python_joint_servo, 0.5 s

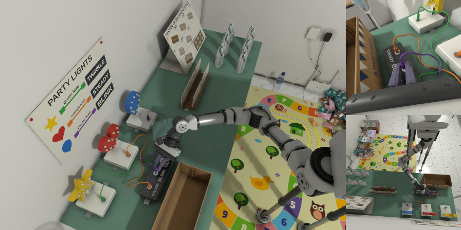R joints 62 75 -86 94 110 -56 131, 823 24 75, 28 72 -64, 94 -35 1, 12. Torso joints 572. Base. Camera 630 452 1105, 16 -57 -80, -96 -28 0
arm.servo_j([1.081, 1.304, -1.510, 1.633, 1.920, -0.983, 2.294])
arm.gripper.move(0.012)
torso.move(0.572)
base.move(0.000, 0.000, 0.000)

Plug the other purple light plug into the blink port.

arm.servo_j([1.074, 1.293, -1.538, 1.618, 1.918, -0.965, 2.278])
arm.gripper.move(0.000)
